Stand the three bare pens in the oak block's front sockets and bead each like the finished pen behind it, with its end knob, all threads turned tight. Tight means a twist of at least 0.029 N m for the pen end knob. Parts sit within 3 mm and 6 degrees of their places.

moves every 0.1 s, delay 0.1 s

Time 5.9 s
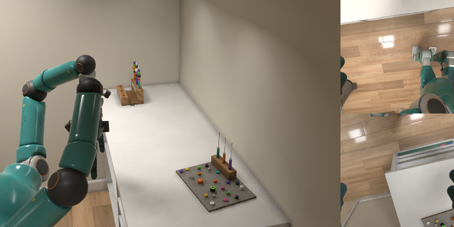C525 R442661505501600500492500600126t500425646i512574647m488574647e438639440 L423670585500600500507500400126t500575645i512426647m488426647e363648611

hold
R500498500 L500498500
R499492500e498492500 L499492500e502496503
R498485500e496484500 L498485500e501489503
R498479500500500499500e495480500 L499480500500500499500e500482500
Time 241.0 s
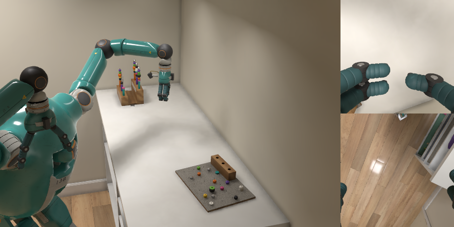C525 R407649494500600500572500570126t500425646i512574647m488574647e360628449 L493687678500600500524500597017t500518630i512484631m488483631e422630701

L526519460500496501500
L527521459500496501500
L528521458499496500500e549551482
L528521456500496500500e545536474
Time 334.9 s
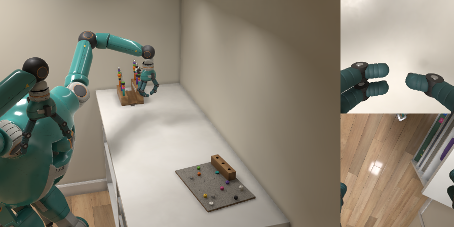C525 R402649514500600500570500571126t500425646i512574647m488574647e356628468 L472700720500600500574500567018t500518630i512483631m488483631e399625721

L525511452499508500500
L525511453499508500500
L525511452500508500500
L525511452500507500500
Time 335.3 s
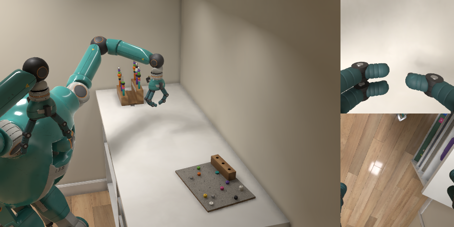C525 R402649514500600500570500571126t500425646i512574647m488574647e356628468 L483705699500600500582500557018t500518630i512483630m488483631e413633722

L526511453499507500500
L526511453499508500500
L525511453500508500500
L525511452500508500500e544535476
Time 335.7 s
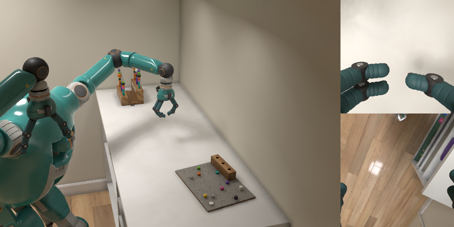C525 R402649514500600500570500571126t500425646i512574647m488574647e356628468 L494710679499600500588501547018t500518630i512483630m488483631e433650721

L525511452500508499500
L525511452500508499500
L524512453500507500500
L525512452500507500500
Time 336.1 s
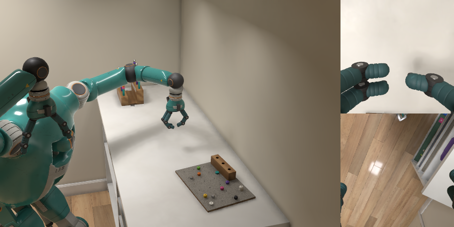C525 R402649514500600500570500571126t500425646i512574647m488574647e356628468 L506714658500600500593500536018t500518630i512483630m488483631e452664709

L525511452500508500500
L524511452500508500500
L524511452500508500500
L525511453499508500500
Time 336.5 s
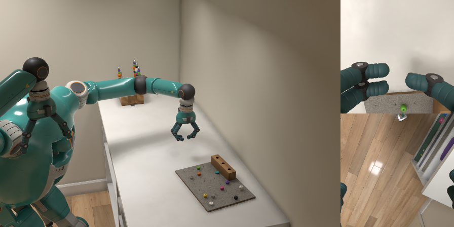C525 R402649514500600500570500571126t500425646i512574647m488574647e356628468 L517719637499600500597501525018t500518630i512483630m488483631e465672689

L525511453499508499500
L522515456500507499500
L519520463500506499500
L514522474500504499500
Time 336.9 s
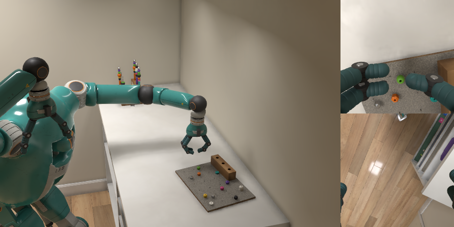C525 R402649514500600500570500571126t500425646i512574647m488574647e356628468 L528724616499600500599501513018t500518630i512483630m488483631e473674666

L507521487
L502516497
hold
L500501500
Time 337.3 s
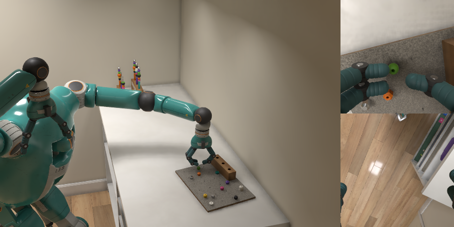C525 R402649514500600500570500571126t500425646i512574647m488574647e356628468 L532733609500600500600500510018t500518630i512483630m488483631e473678656

hold
L500500500500501500500
hold
hold
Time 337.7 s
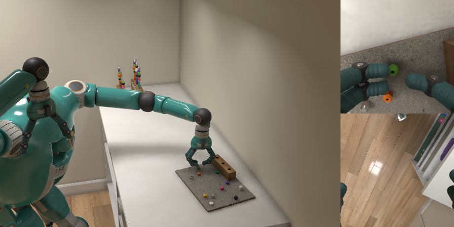C525 R402649514500600500570500571126t500425646i512574647m488574647e356628468 L532733609500600500600500509018t500518630i512483630m488483631e473678656

L499506499
L497512499
L498514500
L499512501
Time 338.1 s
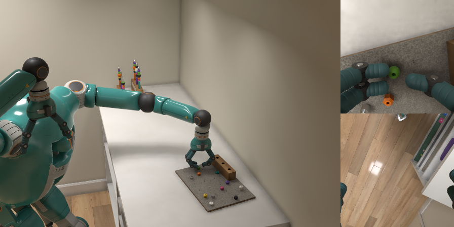C525 R402649514500600500570500571126t500425646i512574647m488574647e356628468 L531735609500600500600500509018t500518630i512483630m488483631e473679656

L500508500
hold
hold
Lt500496500i500504500m500504500
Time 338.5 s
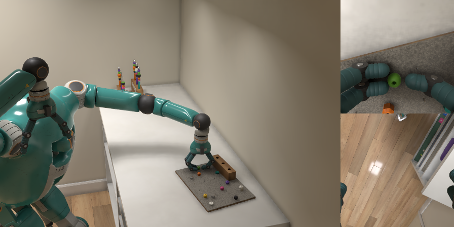C525 R402649514500600500570500571126t500425646i512574647m488574647e356628468 L531739609500600500600500509017t500518629i512483630m488483631e473681656

Li500505500m500505500
Lt500496500i500505500m500505500
Lt500496500i500505500m500505500
Li500505500m500505500
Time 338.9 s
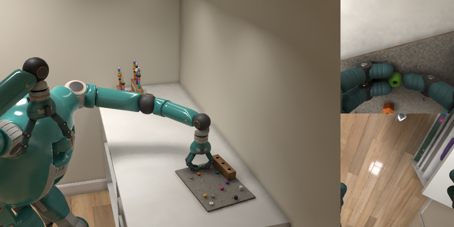C525 R402649514500600500570500571126t500425646i512574647m488574647e356628468 L531739609500600500600500509009t500514629i512488631m488488631e473681656

Lt500502500i500502500m500505500
Lt500500499m500501499
Lt500498498i500502498m500501498
Lt500496498
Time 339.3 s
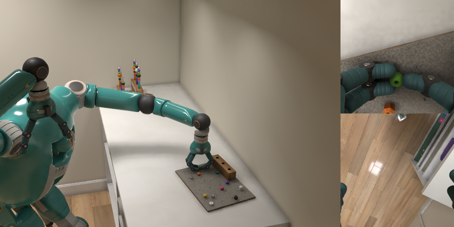C525 R402649514500600500570500571126t500425646i512574647m488574647e356628468 L531739609500600500600500509007t500514629i512490631m488491631e473681656

Li500502499m500502499
hold
hold
L500490500
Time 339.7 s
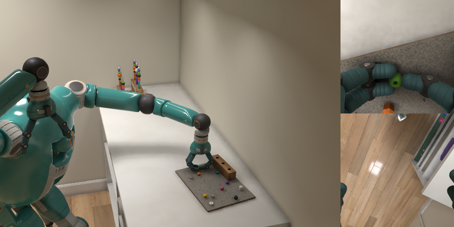C525 R402649514500600500570500571126t500425646i512574647m488574647e356628468 L531739609500600500600500509005t500513629i512490630m488490630e473681656

L500478500
L500465500
L498458503500499501500
L491462517500497501500
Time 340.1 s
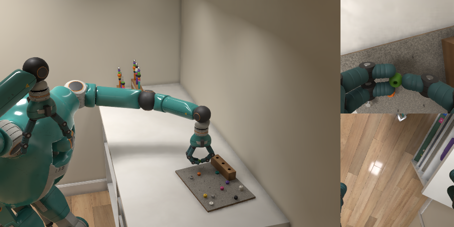C525 R402649514500600500570500571126t500425646i512574647m488574647e356628468 L531728609500600500600500509005t500513629i512490630m488490630e474677657

L483472533500495500500
L479483545500493500500
L476492549500492500500
L475496549500492501500
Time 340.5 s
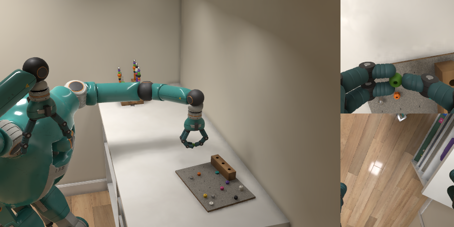C525 R402649514500600500570500571126t500425646i512574647m488574647e356628468 L523717624500600500598500518005t500513629i512490630m488490630e471672673

L475496549500492501500
L475496549500492501500
L475496549500492501500
L475496549500492501500
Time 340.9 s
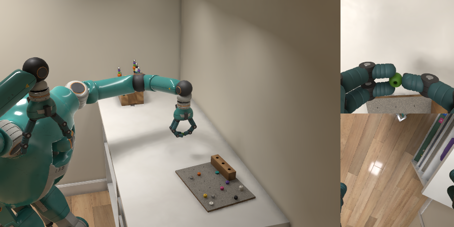C525 R402649514500600500570500571126t500425646i512574647m488574647e356628468 L512716646500600500596500530005t500513629i512490630m488490630e461670696

L475496549500492500500
L475496549500492500500
L475496548500492501500
L475496549500492501500
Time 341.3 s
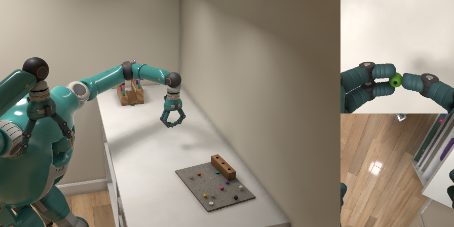C525 R402649514500600500570500571126t500425646i512574647m488574647e356628468 L500714667500600500591501541005t500513629i512490630m488490630e446661714

L476496549500492500500
L476495549500492500500
L475495549500492500500
L475496549500492500500
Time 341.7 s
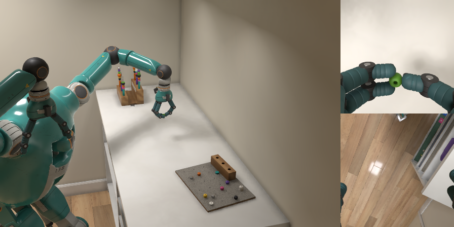C525 R402649514500600500570500571126t500425646i512574647m488574647e356628468 L489713689499600499585501552005t500513629i512490630m488490630e426644722

L475496549500492501500e464469497
L475496549500492501500e468477497
L475496549500492500500
L475495550500492500500
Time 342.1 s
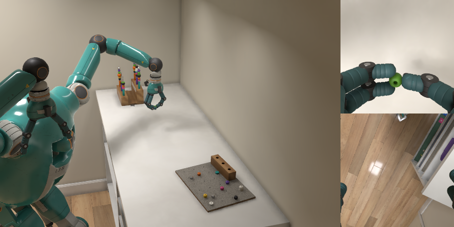C525 R402649514500600500570500571126t500425646i512574647m488574647e356628468 L478711710499600499578502563005t500513629i512490630m488490630e410629721

L474496549500492501500
L475496550500492501500
L475497549500492500500t500498500i500503498
L474496549501492500500
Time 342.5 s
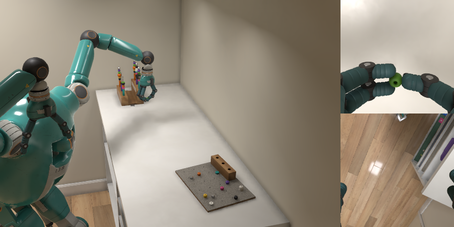C525 R402649514500600500570500571126t500425646i512574647m488574647e356628468 L466709732498600498569503572005t500513629i512490630m488490630e400623719

L474495548501492501500e488501502
L473494548500492501500
L472493547500492500500
L471490545501492500500
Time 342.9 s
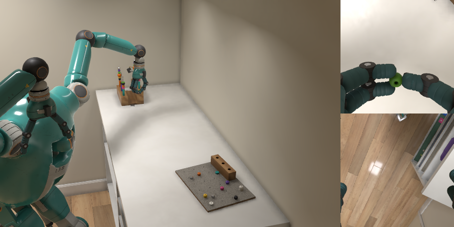C525 R402649514500600500570500571126t500425646i512574647m488574647e356628468 L454707753498600498560503580005t500513630i512491630m488490630e395623720

L469487543501492501500
L468484542500492501500
L468483540500492500500
L469484537500492500500e497508506
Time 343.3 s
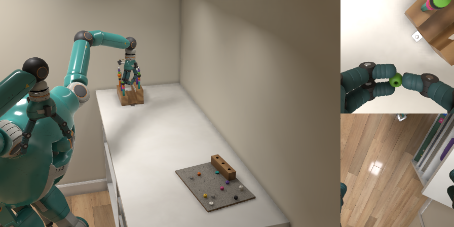C525 R402649514500600500570500571126t500425646i512574647m488574647e356628468 L440701772498600498549503587005t500513630i512491630m488490630e392624720

L472486533501493501500e500510507
L480490525501495501500
L487493516500497501500
L493496509
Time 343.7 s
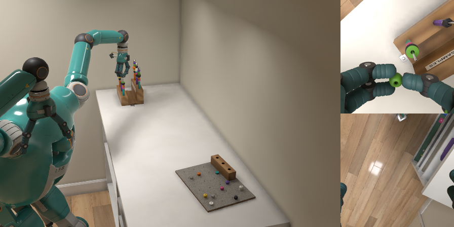C525 R402649514500600500570500571126t500425646i512574647m488574647e356628468 L430696785498600498541503591005t500513630i512491630m488490630e392628723

L498499503
L500500500501500500500
Lt500497498i500502500
hold
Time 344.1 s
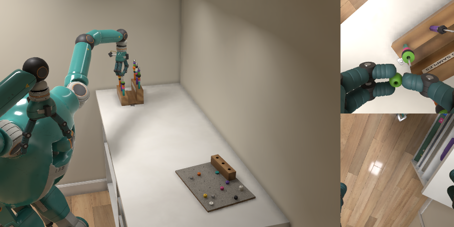C525 R402649514500600500570500571126t500425646i512574647m488574647e356628468 L428695786497600498541503591005t500513630i512491630m488490630e393629723

hold
L500501505501500498500
L500502511503500496500
L500503512503500496500
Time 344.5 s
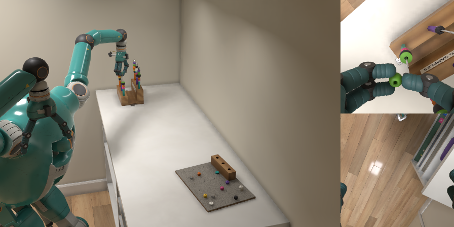C525 R402649514500600500570500571126t500425646i512574647m488574647e356628468 L428695788499600500541501591005t500513629i512491631m488490630e392629723

L500504509502500496500
L501505505
L500506502
L500506500
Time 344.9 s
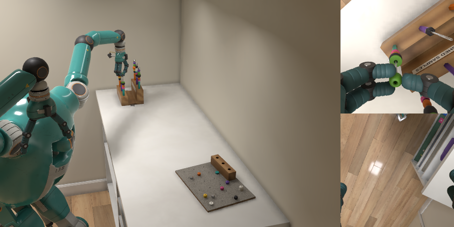C525 R402649514500600500570500571126t500425646i512574647m488574647e356628468 L429697791504600502541497591005t500513629i512491631m488490630e392631724

L500506500
L500506500
L500506500
L500504500
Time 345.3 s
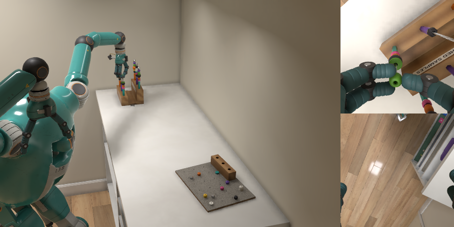C525 R402649514500600500570500571126t500425646i512574647m488574647e356628468 L429700791504600502541497591005t500513629i512491631m488490630e392631725

hold
hold
hold
L500507500
L500515500
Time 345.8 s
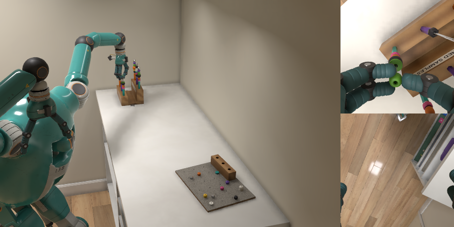C525 R402649514500600500570500571126t500425646i512574647m488574647e356628468 L429701791504600502541497591005t500513629i512491631m488490630e392632725

L500517500
L500513500
L500507500
hold
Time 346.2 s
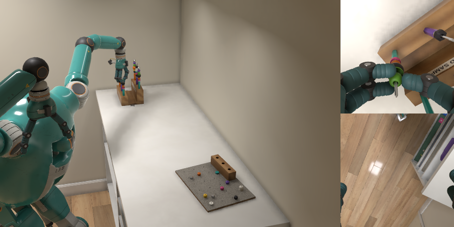C525 R402649514500600500570500571126t500425646i512574647m488574647e356628468 L429707791504600502541497591005t500513629i512491631m488490630e392633726

hold
hold
Lt500499499i500501499
Lt500500501i500501500m500501500
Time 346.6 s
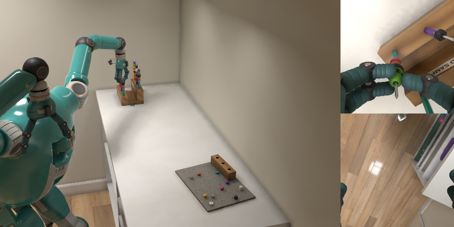C525 R402649514500600500570500571126t500425646i512574647m488574647e356628468 L429707791504600502541497591005t500513629i512491630m488490630e392633726

Lt500502500i500498500m500498500
Lt500503500i500497500m500497500
Lt500504499i500495500m500495500
Lt500504500i500493500m500494500
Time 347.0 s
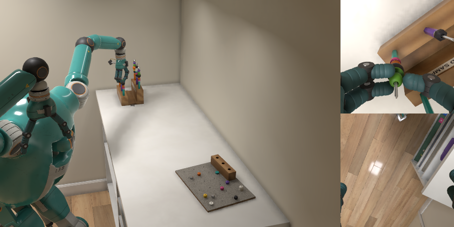C525 R402649514500600500570500571126t500425646i512574647m488574647e356628468 L429707791504600502541497591009t500515629i512489630m488488630e392633726

Lt500502500i500493500
hold
Li500498500
Li500501500
hold
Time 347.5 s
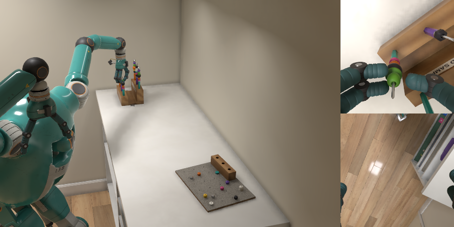C525 R402649514500600500570500571126t500425646i512574647m488574647e356628468 L429707791504600502541497591018t500518629i512482630m488483630e392633726

hold
L500494500
L500484500500500501500
L502473498499500502500
L505464494498501503500
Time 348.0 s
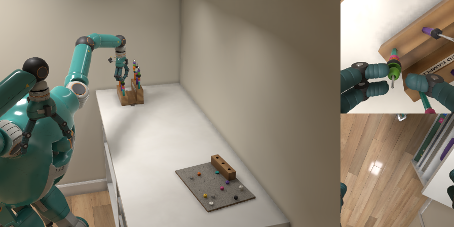C525 R402649514500600500570500571126t500425646i512574647m488574647e356628468 L429702791503600502541497591018t500518629i512483630m488483630e392632725

L512466485498502503500
L522478471499504501500
L529489462500505500500e492482489
L531495458500505500500e493485490
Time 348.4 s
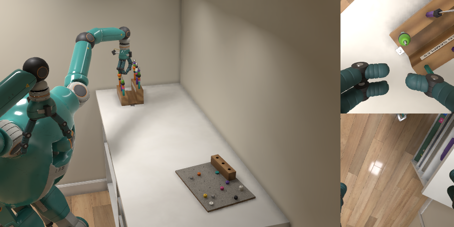C525 R402649514500600500570500571126t500425646i512574647m488574647e356628468 L436690782500600500545500589018t500518629i512483630m488483630e394626722

L530500457499505500500e496487491
L528504457499506500500e498489492
L528506456500506500500e500491493
L527507456500505500500
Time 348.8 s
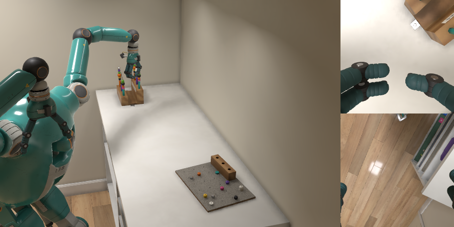C525 R402649514500600500570500571126t500425646i512574647m488574647e356628468 L449691763500600500552500585018t500518629i512483630m488483630e392620718

L526508456499505500500
L526509456499505500500
L527509456500506499500
L527509456500506499500
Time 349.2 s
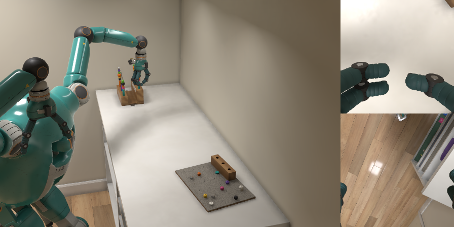C525 R402649514500600500570500571126t500425646i512574647m488574647e356628468 L461694744499600500559500581018t500518629i512483630m488483630e394617715

L526509456499505500500e514504502
L526509456499505500500e517507504
L525508458499505500500e518508503
L523507462500505500500e519508503
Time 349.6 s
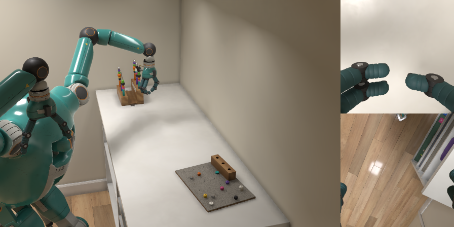C525 R402649514500600500570500571126t500425646i512574647m488574647e356628468 L473698724500600500565500576018t500518629i512483630m488483630e400619715

L519506469500504500500
L513504477499503500500
L507503486
L503501495
